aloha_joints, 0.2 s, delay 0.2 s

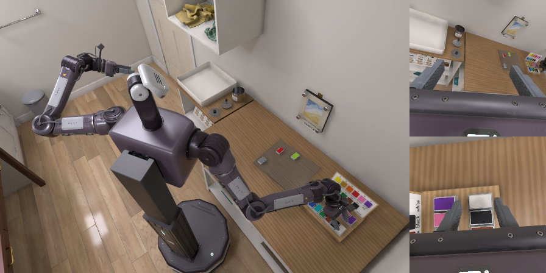R joints -16 33 47 71 1 -75 -104, 179 -781 71, -29 -49 -82, -86 51 0, 54. L joints 87 121 -56 121 -53 54 -78, 371 366 543, 57 -66 -48, -56 -75 36, 110. Torso joints 808. Base. Camera -377 -484 1260, 53 34 -78, 41 -90 -11
[1.524, 2.115, -0.984, 2.106, -0.934, 0.945, -1.355, 1.00, -0.279, 0.569, 0.814, 1.239, 0.022, -1.316, -1.807, 0.49, 0.808, 0.000, 0.000, 0.000]

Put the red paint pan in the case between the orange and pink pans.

[1.524, 2.114, -0.984, 2.106, -0.934, 0.945, -1.355, 1.00, -0.273, 0.552, 0.601, 1.443, 0.092, -1.504, -1.680, 0.49, 0.808, 0.000, 0.000, 0.000]
